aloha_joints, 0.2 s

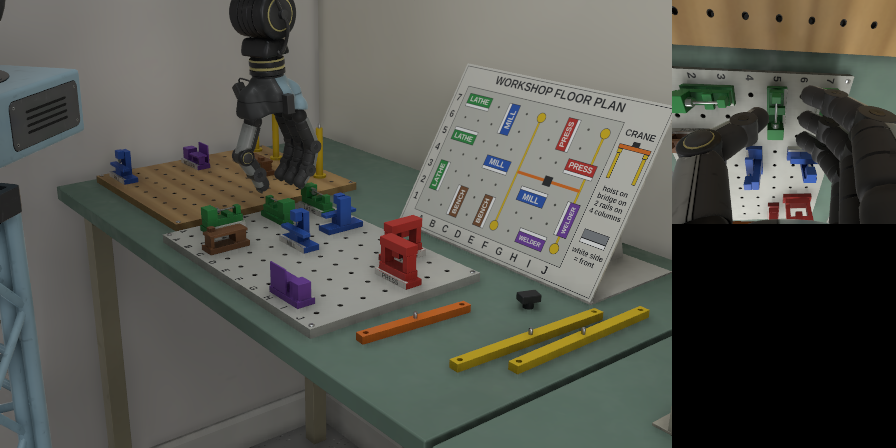R joints 18 43 -5 118 5 17 11, 589 -224 75, 3 -5 -100, 80 -60 5, 33, tips 0 -30 176, 30 27 178, 0 27 178, -30 27 178. Torso joints 609. Camera -813 -743 539, 90 26 -35, 28 -96 0
[0.312, 0.748, -0.087, 2.062, 0.087, 0.292, 0.192, 0.22, 0.000, -0.030, 0.176, 0.030, 0.027, 0.178, 0.000, 0.027, 0.178, -0.030, 0.027, 0.178, 0.609]

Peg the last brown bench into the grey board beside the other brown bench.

[0.242, 0.702, -0.107, 1.998, 0.095, 0.405, 0.240, 0.24, 0.000, -0.031, 0.176, 0.030, 0.028, 0.178, 0.000, 0.029, 0.178, -0.030, 0.028, 0.178, 0.609]
